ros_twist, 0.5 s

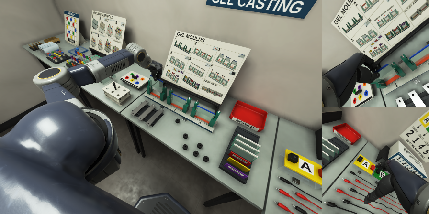R 452 -359 203, 0 0 -100, 100 0 0, 96, tips 15 -12 123, 21 106 124, 4 106 125, -13 107 122, -28 104 102. L 576 445 160, 5 7 -100, -100 3 -5, 0, tips 15 -41 124, 24 -54 125, 6 -53 125, -10 -43 56, -22 -41 51. Base. Head 37 49. Camera 96 48 618, 52 40 -75, 60 -80 0

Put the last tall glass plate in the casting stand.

right_twist: {linear: {x: 0.000, y: 0.000, z: 0.000}, angular: {x: 0.00, y: 0.00, z: 0.00}}
right_gripper: {position: 0.096}
right_thumb: {thumb_x: 0.000, thumb_y: 0.000, thumb_z: 0.000}
right_index: {index_x: 0.000, index_y: 0.000, index_z: 0.000}
right_middle: {middle_x: 0.000, middle_y: 0.000, middle_z: 0.000}
right_ring: {ring_x: 0.000, ring_y: 0.000, ring_z: 0.000}
right_little: {little_x: 0.000, little_y: 0.000, little_z: 0.000}
left_twist: {linear: {x: -0.001, y: -0.005, z: -0.019}, angular: {x: -0.01, y: 0.02, z: 0.00}}
left_gripper: {position: 0.000}
left_thumb: {thumb_x: 0.000, thumb_y: 0.000, thumb_z: 0.000}
left_index: {index_x: 0.000, index_y: 0.000, index_z: 0.000}
left_middle: {middle_x: 0.000, middle_y: 0.000, middle_z: 0.000}
left_ring: {ring_x: 0.000, ring_y: 0.000, ring_z: 0.000}
left_little: {little_x: 0.000, little_y: 0.000, little_z: 0.000}
cmd_vel: {linear: {x: 0.000, y: 0.000}, angular: {z: 0.000}}
head: {pan: 0.00, tilt: 0.00}
